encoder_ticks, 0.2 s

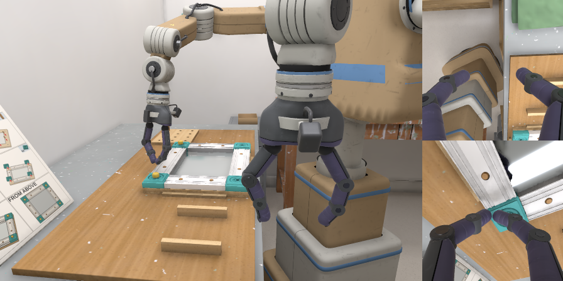R joints 93 8 -110 67 -64 6 24, 493 -125 85, 12 9 -99, -60 80 0, 1, tips 0 -9 145, 0 8 145. L joints 120 50 -124 114 -72 12 -52, 357 349 169, 0 0 -100, 92 -40 0, 58, tips 0 38 146, 0 -37 146. Torso joints 530. Base. Camera 540 641 374, -24 -92 -30, -96 26 -3
3102,2140,797,2805,1317,2112,2322,1,0,-9,145,0,8,145,3409,2614,639,3350,1227,2182,1454,58,0,38,146,0,-37,146,530,0,0,2048

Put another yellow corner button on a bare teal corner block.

3111,2249,803,2905,1318,2090,2304,25,0,-21,146,0,20,147,3408,2615,638,3351,1228,2180,1453,58,0,37,146,0,-37,146,530,0,0,2048
